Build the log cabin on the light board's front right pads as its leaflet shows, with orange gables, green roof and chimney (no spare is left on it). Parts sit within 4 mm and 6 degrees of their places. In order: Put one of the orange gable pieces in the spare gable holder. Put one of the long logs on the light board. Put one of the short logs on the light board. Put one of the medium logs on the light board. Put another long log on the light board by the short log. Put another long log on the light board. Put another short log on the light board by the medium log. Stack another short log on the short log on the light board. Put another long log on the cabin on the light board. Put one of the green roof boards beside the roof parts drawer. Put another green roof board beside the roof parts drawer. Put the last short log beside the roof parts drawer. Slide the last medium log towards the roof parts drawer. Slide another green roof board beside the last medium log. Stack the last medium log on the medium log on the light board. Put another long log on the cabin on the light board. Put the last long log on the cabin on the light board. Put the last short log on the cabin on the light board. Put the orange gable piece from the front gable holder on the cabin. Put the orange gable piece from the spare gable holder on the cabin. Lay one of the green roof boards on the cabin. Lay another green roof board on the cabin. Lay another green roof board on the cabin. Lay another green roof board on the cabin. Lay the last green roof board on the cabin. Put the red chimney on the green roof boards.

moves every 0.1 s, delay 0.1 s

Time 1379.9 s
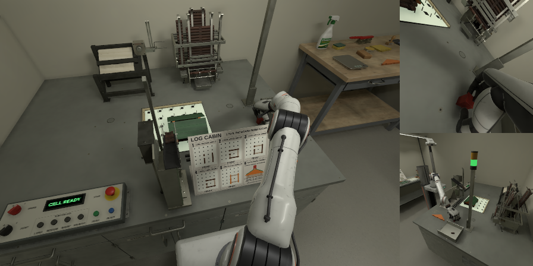C547 R598708465520598508465500594022t523536654i524597656m509561605r486557594l469556585e566602343 E488547

hold
Ri501495500
Ri500495500
Rt500501500
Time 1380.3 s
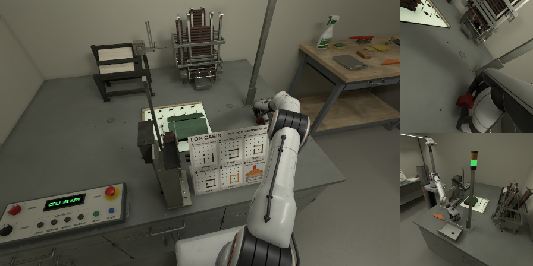C547 R598708465520598508465499594015t524541654i525592656m509561605r486557594l469556585e566602343 E488547

Rt500502500i500495500
Rt500503500i501495500
Rt500504500
Rt500501499i500499499r500500499l501500499
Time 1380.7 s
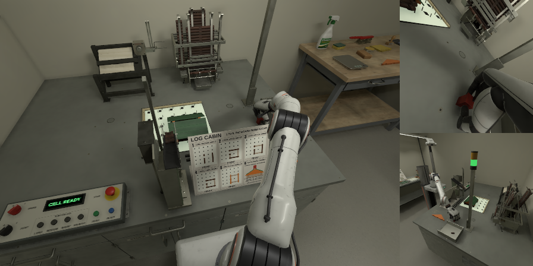C547 R598708465520598508465499594010t524542655i525587657m509561605r486557594l469556585e566602343 E488547

Rt500503498i500498498m500500498r500500497l501500497
Rt501505498i501495497m500499495r500500496l501501496
Rr500500496
Rt501506499i501494498m500500495r500500496l501501496
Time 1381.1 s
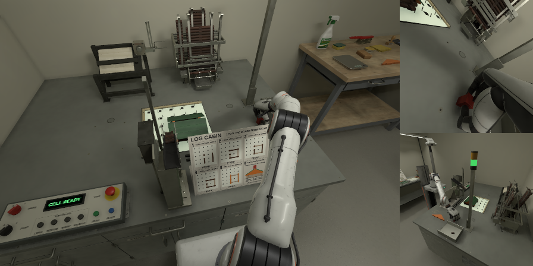C547 R598708465520598508465499594009t524543654i525586656m509561602r486557591l470556582e566602343 E488547

Rm500500495r500500496
Rr500500496l501501497
Rm500500496r500501496l500501497
Rm500500496r500501496l500501497
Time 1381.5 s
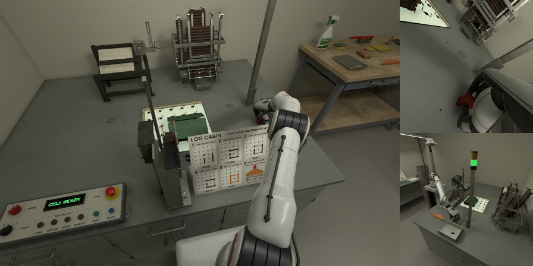C547 R598708465520598508465499594008t525544654i525586656m509561597r486557587l470557578e566602343 E488547

R499497499
R499490499m500501496r499501496l500501497
R498482499500499500500
R491478499499497500500
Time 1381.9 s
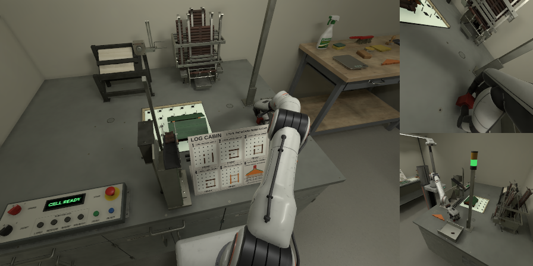C548 R598707465520598508465499594009t525544655i525586656m509561592r486558583l470558575e566601343 E488547

R480480498498493500500m500502498r500502498l500501498
R463481497497487500500
R449482496497482500500
R441482495497479500500
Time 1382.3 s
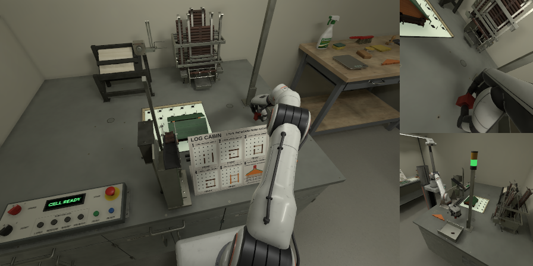C547 R589698465519598508455501589010t525544655i525586656m509564589r486560580l469560572e562596342 E488547

R438481494497478501500
R437480494497478502500
R437480493497479502500
R437481492498479502500
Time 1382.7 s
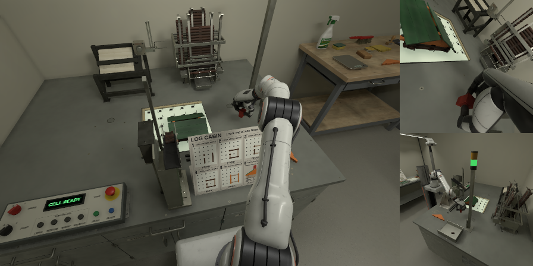C547 R563690463516598511429504570010t525544655i525586656m509564589r486560579l469560572e554590343 E488547

R438480491499478502500
R438481490499478502500
R439481490500479502500
R438481489500479502500
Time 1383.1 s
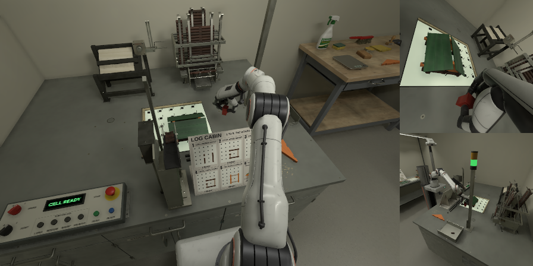C547 R536682460512598514410504543010t525544655i525586656m509564589r486560579l469560572e545587343 E488547

R437482487500479502500
R437487484501478502500
R439492482501478502500
R442497480500479502500
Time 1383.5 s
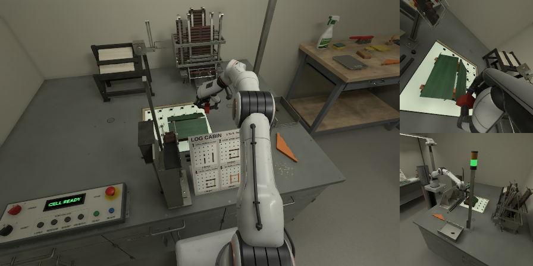C547 R508675455505598519401503512010t525544655i525586656m509564589r486560579l469560572e535585344 E488547

R447501480500481503500
R459503484500485502500
R473502489500490502500
R487500494500495502500
